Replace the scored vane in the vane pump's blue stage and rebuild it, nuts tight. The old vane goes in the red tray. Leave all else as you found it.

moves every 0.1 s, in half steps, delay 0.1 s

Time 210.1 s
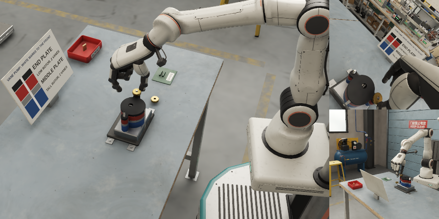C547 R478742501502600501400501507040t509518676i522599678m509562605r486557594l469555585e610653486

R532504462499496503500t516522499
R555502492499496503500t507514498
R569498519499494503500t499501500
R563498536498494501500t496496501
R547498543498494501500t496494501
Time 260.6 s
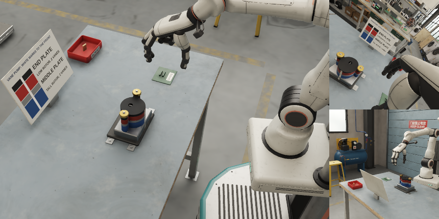C547 R511724520500600500406500533100t521506677i534627679m509627678r486557593l470555585e641654477

hold
hold
hold
hold
hold
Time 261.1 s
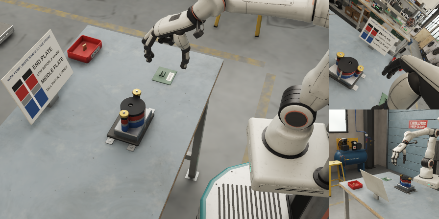C547 R511724520500600500406500533100t521506677i534627679m509627678r486557593l470555585e641654477

done
